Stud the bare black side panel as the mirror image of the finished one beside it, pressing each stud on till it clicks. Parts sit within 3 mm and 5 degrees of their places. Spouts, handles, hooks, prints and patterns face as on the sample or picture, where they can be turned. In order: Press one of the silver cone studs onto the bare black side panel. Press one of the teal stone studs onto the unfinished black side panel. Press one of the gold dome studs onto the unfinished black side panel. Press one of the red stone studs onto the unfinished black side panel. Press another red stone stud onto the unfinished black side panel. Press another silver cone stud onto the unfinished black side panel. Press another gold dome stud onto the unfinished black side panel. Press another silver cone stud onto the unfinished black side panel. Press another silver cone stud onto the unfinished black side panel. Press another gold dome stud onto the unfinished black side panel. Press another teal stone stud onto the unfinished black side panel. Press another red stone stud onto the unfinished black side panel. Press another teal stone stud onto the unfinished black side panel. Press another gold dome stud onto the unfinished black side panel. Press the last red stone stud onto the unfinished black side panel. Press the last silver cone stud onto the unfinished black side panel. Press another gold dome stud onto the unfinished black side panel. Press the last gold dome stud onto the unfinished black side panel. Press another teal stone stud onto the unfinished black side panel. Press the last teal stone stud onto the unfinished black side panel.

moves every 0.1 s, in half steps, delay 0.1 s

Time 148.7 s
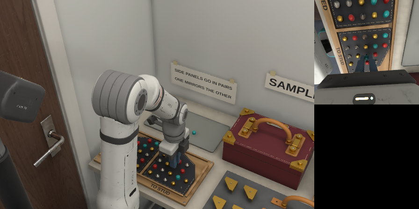C540 R502752468500600500555500584013e474627408

R500530500
R500530500
R500516500
R500506500
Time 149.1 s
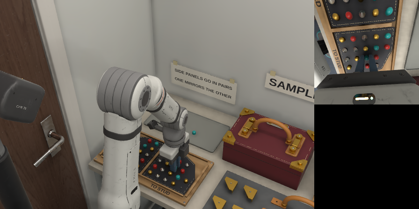C540 R502756468500600501555499584013e476627412

R500502500
hold
hold
R500500500500500500510
R500498500500500500507
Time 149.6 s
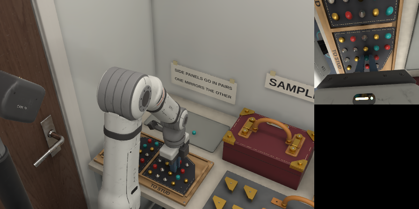C540 R502756468500600500555500584013e476628412

hold
R501494502
R503480503
R506466513
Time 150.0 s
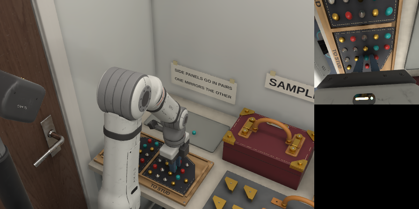C540 R502755468500600500555500584020e476627411

R519466547
R533478580
R543492598
R544498600
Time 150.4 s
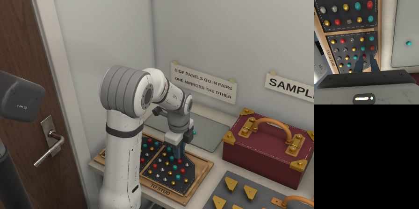C540 R507749479500600500555500584020e477628414

R541500599
R541502599
R539508593
R537516582
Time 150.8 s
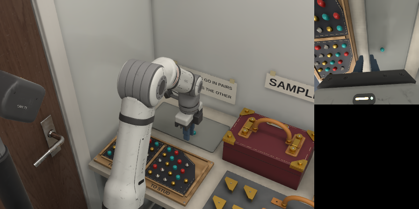C540 R517750500500600500555500584020e484635430

R526522557
R515522532
R505514512
hold
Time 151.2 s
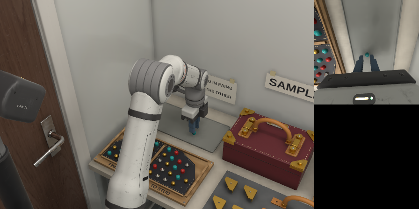C540 R521754511500600500555500584020e489642441

hold
hold
R500510500
R501522502
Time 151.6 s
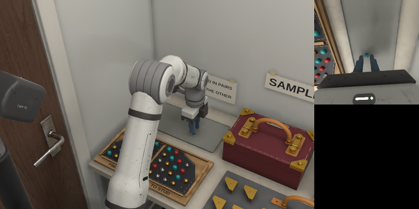C540 R521754511500600500555500584020e489643441

R501524502
R500516500
hold
hold
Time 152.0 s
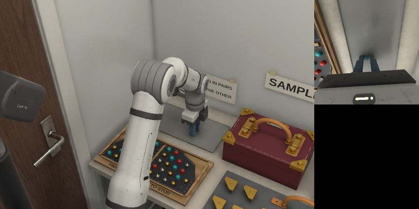C540 R522759511500600500555500584020e490644443

R500500500
hold
R500500500500500500480
hold
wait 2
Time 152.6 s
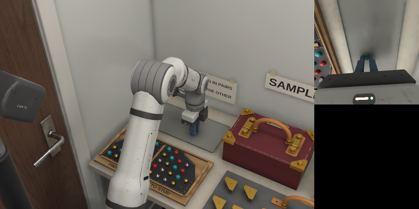C540 R521759511500600500555500584013e490644443

R500496500
R499480498
R498462494
R492450467
R487448437
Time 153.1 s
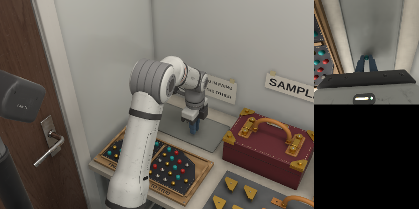C540 R521755511500600500555500584013e489643441

R481464411
R479484402
R477496398
R479498396
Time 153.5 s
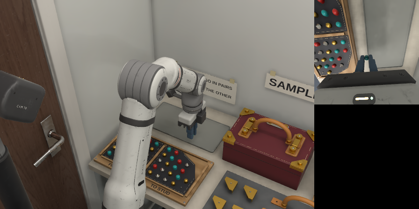C540 R518748494500600501555499584013e484634426

R478500395
R477500398
R477500398
R477500398
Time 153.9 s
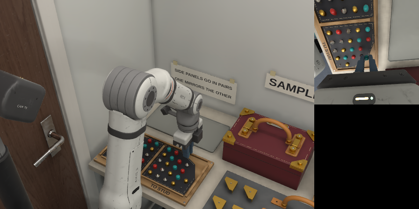C540 R513747472500600501555499584013e478628411

R480502404
R481504414
R486506435
R491506460
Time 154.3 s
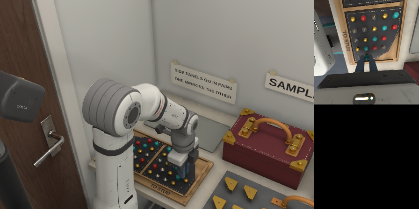C540 R508748452500600501555499584013e470625396

R497504481
hold
hold
hold
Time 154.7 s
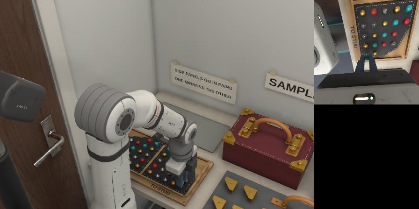C540 R507749447500600500555500584013e468624393

R500512500
R499526498
R500530500
R500528500
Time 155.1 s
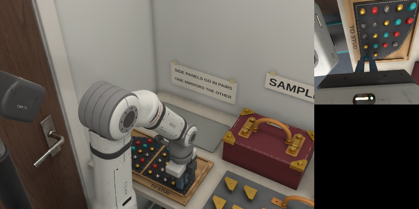C540 R507752446500600500555500584013e470624395

R500530500
R500530500
R500512500
R500502500
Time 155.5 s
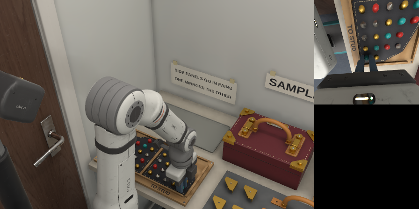C540 R507756447500600501555499584013e473625399

R500500500
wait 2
R500500500500500500510
R500498500500500500507
hold
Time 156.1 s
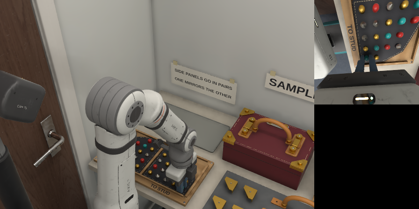C540 R507756447500600500555500584013e472625399

hold
hold
hold
R500490500
R500472500
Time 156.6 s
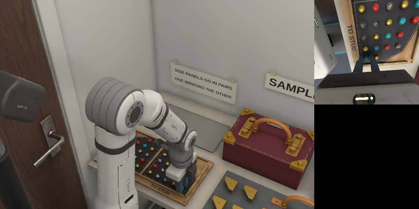C540 R507756447500600500555500584020e472625399

R497448497
R494422490
R487410482
R482414473
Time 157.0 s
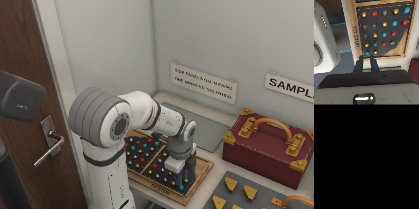C540 R506743445500600500555499584020e466624389

R483434475
R489454481
R494476490
R496490495
